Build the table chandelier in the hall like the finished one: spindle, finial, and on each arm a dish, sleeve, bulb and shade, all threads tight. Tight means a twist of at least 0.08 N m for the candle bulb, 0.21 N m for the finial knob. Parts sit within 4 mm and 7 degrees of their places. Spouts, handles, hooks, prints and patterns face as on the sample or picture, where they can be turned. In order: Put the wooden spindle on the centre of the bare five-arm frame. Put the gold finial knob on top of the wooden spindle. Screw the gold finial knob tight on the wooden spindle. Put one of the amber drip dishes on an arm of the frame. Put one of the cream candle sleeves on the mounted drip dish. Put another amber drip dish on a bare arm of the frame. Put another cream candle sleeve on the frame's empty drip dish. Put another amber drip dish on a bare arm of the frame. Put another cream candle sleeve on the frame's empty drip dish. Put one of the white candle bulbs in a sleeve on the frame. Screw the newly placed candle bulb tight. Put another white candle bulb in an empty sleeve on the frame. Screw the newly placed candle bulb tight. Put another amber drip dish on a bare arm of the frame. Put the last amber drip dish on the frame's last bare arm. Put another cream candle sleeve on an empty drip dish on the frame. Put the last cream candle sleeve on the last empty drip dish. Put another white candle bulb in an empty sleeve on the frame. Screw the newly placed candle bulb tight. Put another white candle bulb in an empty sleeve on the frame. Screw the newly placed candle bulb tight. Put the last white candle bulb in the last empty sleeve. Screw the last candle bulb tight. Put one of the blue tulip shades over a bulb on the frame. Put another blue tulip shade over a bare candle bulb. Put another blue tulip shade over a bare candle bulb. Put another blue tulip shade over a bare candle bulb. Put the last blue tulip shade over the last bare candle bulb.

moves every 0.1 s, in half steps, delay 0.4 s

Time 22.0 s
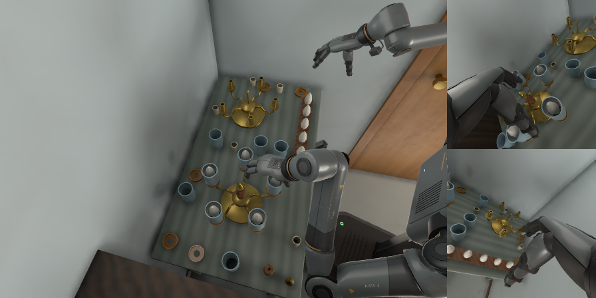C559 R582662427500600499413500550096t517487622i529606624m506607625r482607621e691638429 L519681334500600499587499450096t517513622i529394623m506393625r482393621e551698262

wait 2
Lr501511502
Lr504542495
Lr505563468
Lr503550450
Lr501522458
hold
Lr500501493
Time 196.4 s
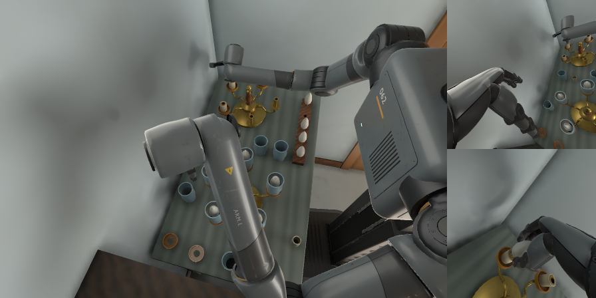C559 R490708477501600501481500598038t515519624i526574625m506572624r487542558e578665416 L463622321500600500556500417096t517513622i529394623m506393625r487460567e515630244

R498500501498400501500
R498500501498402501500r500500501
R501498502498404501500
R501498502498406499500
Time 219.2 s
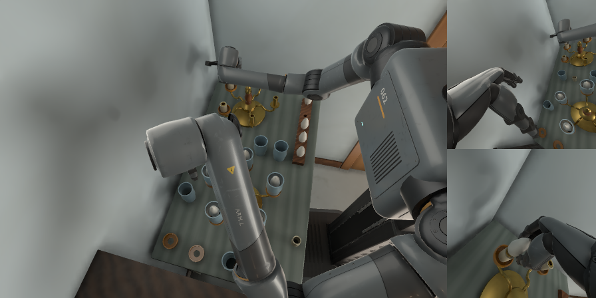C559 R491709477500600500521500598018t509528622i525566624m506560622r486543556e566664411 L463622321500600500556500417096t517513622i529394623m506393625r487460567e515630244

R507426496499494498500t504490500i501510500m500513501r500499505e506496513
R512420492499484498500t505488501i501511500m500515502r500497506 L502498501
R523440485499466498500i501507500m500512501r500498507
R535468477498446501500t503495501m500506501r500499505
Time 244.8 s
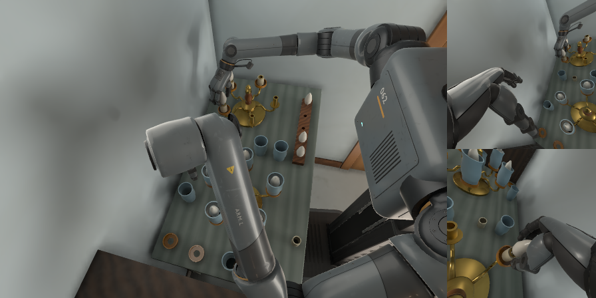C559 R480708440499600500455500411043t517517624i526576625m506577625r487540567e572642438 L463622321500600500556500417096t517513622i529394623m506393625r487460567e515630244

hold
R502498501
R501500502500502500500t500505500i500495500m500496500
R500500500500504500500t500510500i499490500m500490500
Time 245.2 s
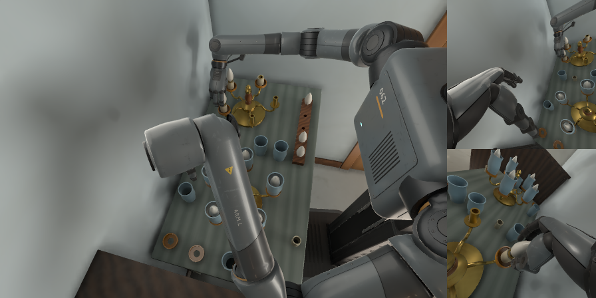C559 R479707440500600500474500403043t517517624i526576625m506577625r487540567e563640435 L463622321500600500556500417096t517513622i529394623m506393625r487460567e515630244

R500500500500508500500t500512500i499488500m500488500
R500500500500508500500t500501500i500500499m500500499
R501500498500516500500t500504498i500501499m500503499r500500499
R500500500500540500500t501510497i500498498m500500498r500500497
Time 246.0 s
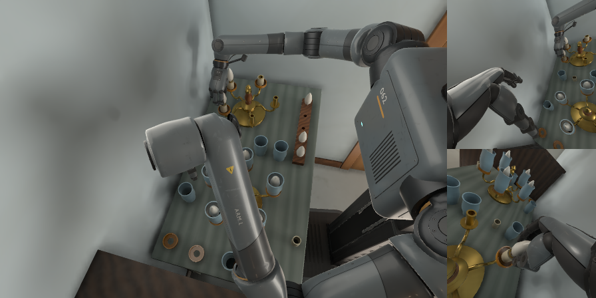C559 R480708441501600500451501413028t516524623i526569624m506569623r487540565e569642437 L463622321500600500556500417096t517513622i529394623m506393625r487460567e515630244

R501500496501600502500i499492499m500495499r500500497e565558460
R499498498501602504500r500500497
R499500498501604504500
R499500498501606502500r500501498
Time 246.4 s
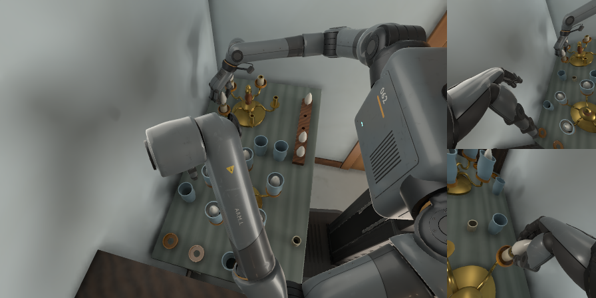C559 R480708441501600500405501469026t516526623i526569624m506568623r487541561e587646437 L464622321500600500556500417096t517513622i529394623m506393625r487460567e515630244

R499500498502610501500
R498500499502610499500
R498500499502610499500r500501499
R499498498502610499500
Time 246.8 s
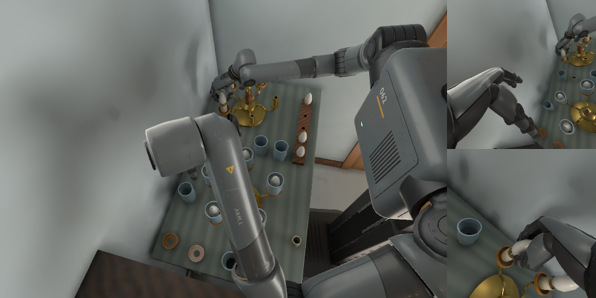C559 R480708441500600499411501545026t516525623i526569625m506567624r487541558e592661424 L463621321500600500556500417096t517513622i529394623m506393625r487460567e515630244

R500498500502606499500
R500498500502592499500
R499498498502572499500
R499498498502540499500
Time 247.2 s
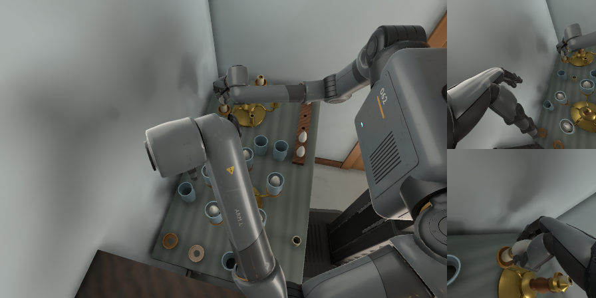C559 R480708441500600499464501593026t516525623i526569625m506567624r487542557e579670406 L463622321500600500556500417096t517513622i529394623m506393625r487460567e515630244

hold
hold
Rt502508499i500495499m500498499r500501499
Rt501506499i500496499m500499499
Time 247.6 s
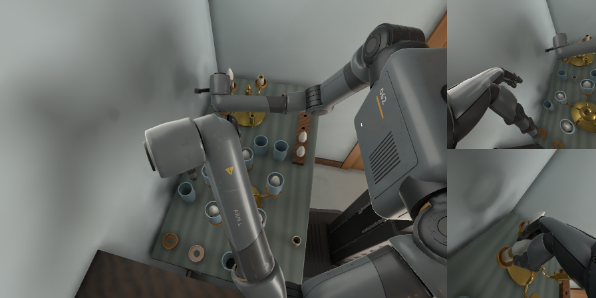C559 R480708440499600500515500599026t516525623i526569625m506567624r486542557e565669398 L463622321500600500556500417096t517513622i529394623m506393625r487460567e515630244

R500498500499498498500t500502500i500499500m500499500r500500501
R500498500500494500500t500500499i500501500m500500501r500499501
R501498502500490500500t500499500i500501500m500501500
R501500502500484500500t500499500i500502500m500502500e517502514
R500500500500464500500t500498500i500502500m500503499
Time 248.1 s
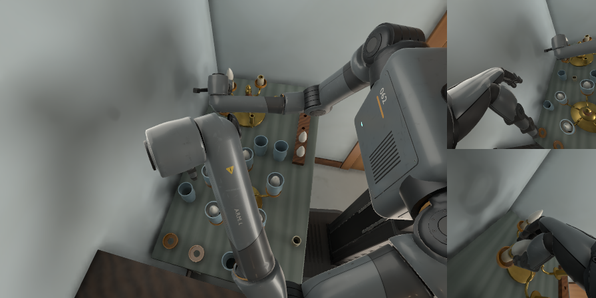C559 R480708440500600500515500599028t516524623i526569625m506568624r486543556e564669398 L463622321500600500556500417096t517513622i529394623m506393625r487460567e515630244

R502500499500442500500t500495500i501506500m500506500r500500501
R502500501500420500500t501494500m500506500r500499505
R502500501499402498500t501496501r500498506e584492559
R502500499499392498500r500498506
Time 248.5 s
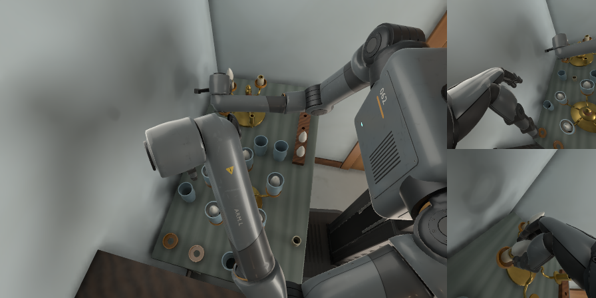C559 R480708441500600500504500600032t516522623i526571625m506569624r487542557e569670400 L463622321500600500556500417096t517513622i529394623m506393625r487460567e515630244

R500500500498392501500r500499505
R498500501498392501500r500500503
R498498501498392501500
R500498500498394501500
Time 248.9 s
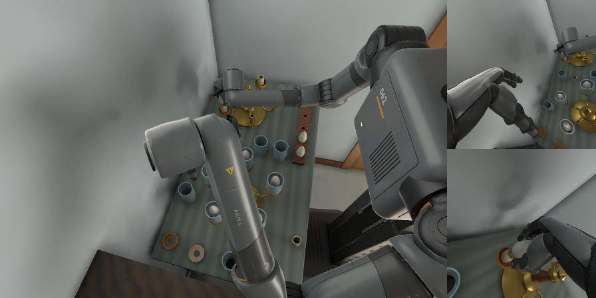C559 R480708441501600501443500582043t516517624i526577625m506576624r487540562e585668412 L463622321500600500556500417096t517513622i529394623m506393625r487460567e515630244

R501500502498396499500r500500501
R499498502498398499500
R499496502498398499500
R496496501498396499500
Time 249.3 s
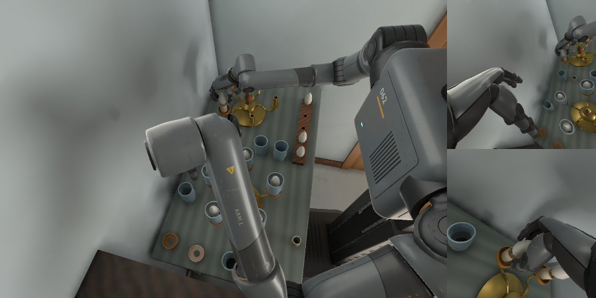C559 R480708440501600501400501505043t517517624i526577625m506576624r487540566e593656430 L463622321500600500556500417096t517513622i529394623m506393625r487460567e515630244

R496496499496394499500
R497496497496406499500
R499496496498424499500
R499496498498454499500
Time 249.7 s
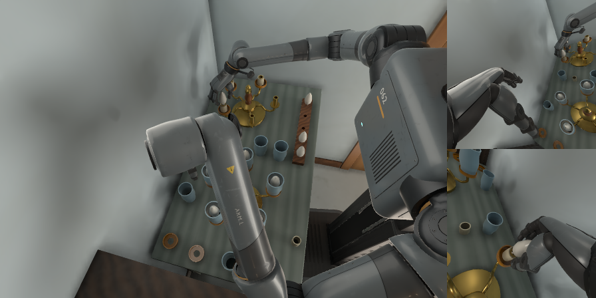C559 R480708441501600502426502433043t517517624i526577625m506576624r487540567e580644439 L463622321500600500556500417096t517513622i529394623m506393625r487460567e515630244

hold
R502498499500498500500
hold
Rt500503500i500498500m500499501
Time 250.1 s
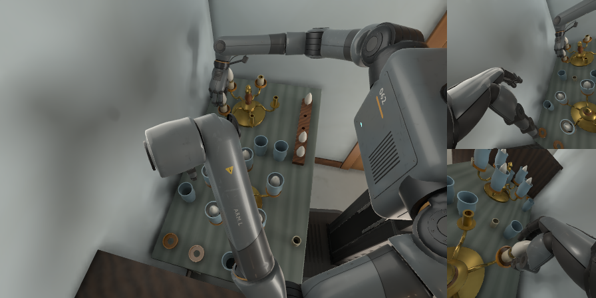C559 R479708440500600500471500404043t517517624i526577625m506576624r487540567e563640436 L463622321500600500556500417096t517513622i529394623m506393625r487460567e515630244

R500500500500504500500t500508500i499492500m500494501
R500500500500506500500t500513500i499488500m500488501
R500500500500508500500t500503499i500498499m500499499
R499500498500510500500t501505498i500500499m500500498r500500499
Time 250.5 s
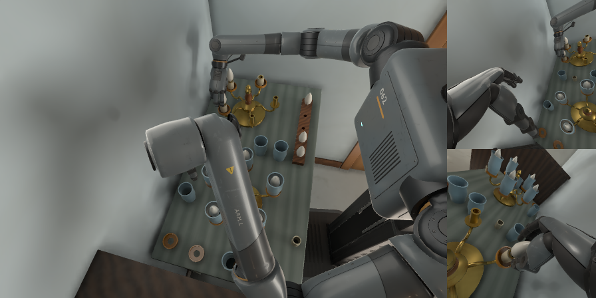C559 R480708440500600500474500403043t517517624i526577625m506576624r487540567e563640436 L463622321500600500556500417096t517513622i529394623m506393625r487460567e515630244

R501500498500528500500t501510497i500497499m500499498r500500497
R502500499500550500500t502514497i500495499m500495499
R502500499500576500500r500500497
R502500499502598499500t502514497i499493499m500496499r500500497
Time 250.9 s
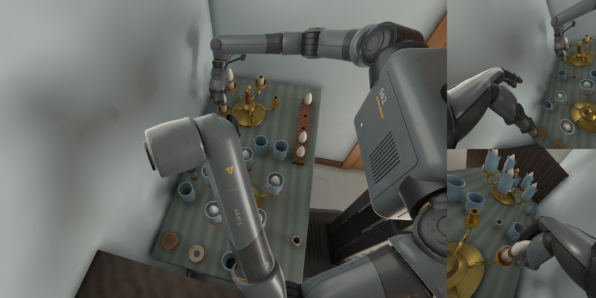C559 R480708440500600500469500405031t516523624i526570625m506570624r487540567e565641436 L463622321500600500556500417096t517513622i529394623m506393625r487460567e515630244

R501500498501606502500m500496499r500500497e592534488
R501500498501606502500r500500497e577554465
R501500498501604502500r500500497
R499500496501604504500t503513497i499492498m500495499e533568436
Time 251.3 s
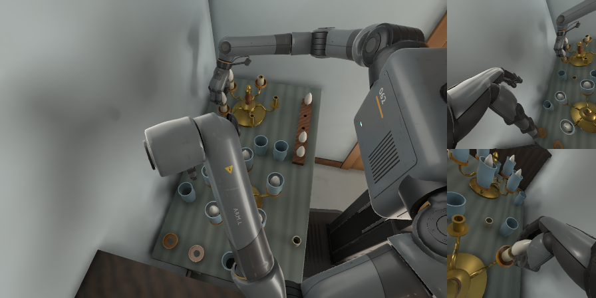C559 R480708441501600501424502436027t516526623i526570624m506568624r487540563e580643439 L463622321500600500556500417096t517513622i529394623m506393625r487460567e515630244

R499500496501606504500r500501498
R499500498501608502500
R498500499502610499500
R498500499502610499500r500501499
